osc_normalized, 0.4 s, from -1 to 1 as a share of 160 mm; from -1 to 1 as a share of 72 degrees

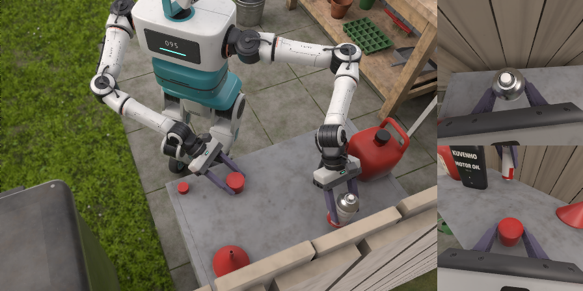R 411 340 24, 11 82 -56, 99 -13 0, 65. L 417 690 102, 38 44 -81, 77 -64 0, 65. Camera 948 532 1121, -50 -23 -83, -39 92 -2

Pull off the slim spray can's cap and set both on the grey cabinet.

[0.002, 0.001, -0.006, 0.000, 0.000, 0.000, 0.14, -0.073, 0.135, -0.174, 0.001, 0.000, 0.107, 0.15]
